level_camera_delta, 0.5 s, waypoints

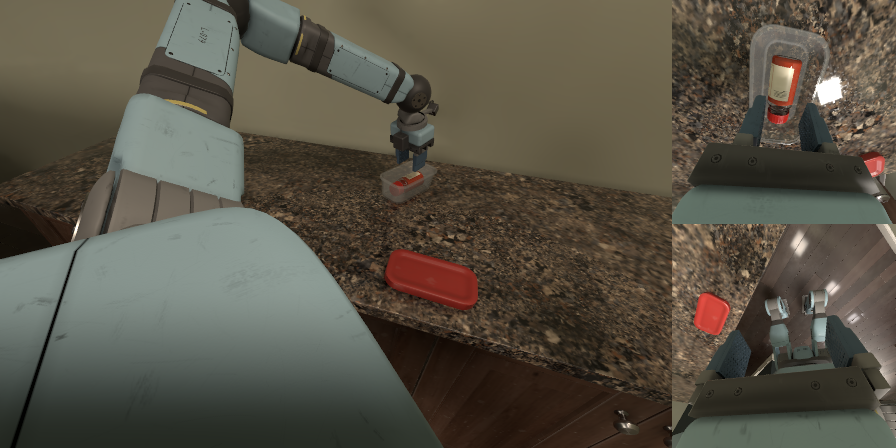R 386 153 134, 0 100 0, 43 0 -90, 94. L 195 347 681, 16 98 12, 61 0 -79, 43. Camera 444, 0 64 77, 100 0 0

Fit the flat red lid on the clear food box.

L432491341496564513533
